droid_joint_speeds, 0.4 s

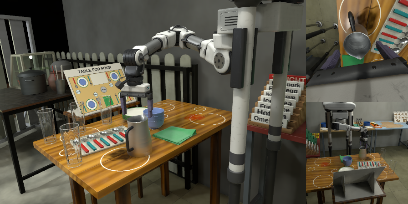R joints 20 105 -93 129 -80 78 -4, 506 260 916, 0 0 -100, 93 36 0, 110. Torso joints 635. Base. Camera -231 838 1216, 71 -65 -27, -68 -73 -5

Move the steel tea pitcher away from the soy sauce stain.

[-0.06, -0.11, -0.24, 0.00, -0.24, -0.12, 0.06, 0.00, 0.000, 0.000, 0.000, 0.000]
